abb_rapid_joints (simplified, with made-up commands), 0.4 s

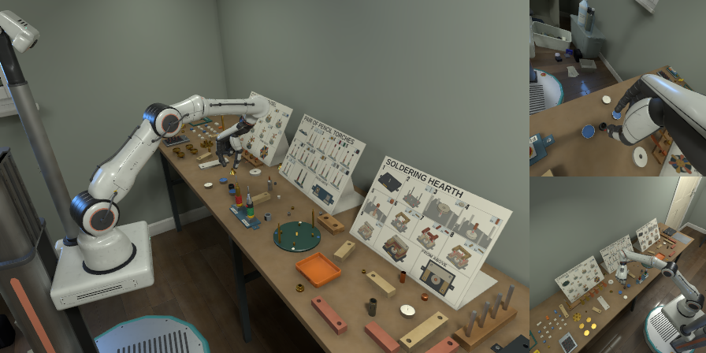R joints -24 46 58 -7 116 -148, 562 347 124, -8 -9 -99, -68 73 -1, 19, tips 21 38 177, 22 95 178, 8 62 105, -14 57 94, -31 56 84. Torso joints 457. Base. Camera 300 -1078 827, 25 84 -48, 95 -31 -7
MoveAbsJ [-24.4,46.3,57.6,-6.6,116.4,-148.0], v10, fine, tool0;
g_MoveTo 18.6;
Set_thumb [20.9,38.4,176.5];
Set_index [21.7,95.0,177.8];
Set_middle [8.5,61.5,105.1];
Set_ring [-13.8,57.1,93.5];
Set_little [-30.5,55.9,84.4];
Set_torso [457.1];
Set_base [0.0,0.0,0.0];

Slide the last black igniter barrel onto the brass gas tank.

MoveAbsJ [-24.9,50.1,60.7,-2.2,107.8,-148.0], v200, fine, tool0;
g_MoveTo 18.1;
Set_thumb [21.0,38.5,176.6];
Set_index [21.3,94.9,178.6];
Set_middle [8.3,61.8,105.5];
Set_little [-30.3,55.9,84.6];
Set_base [0.1,-0.1,0.0];
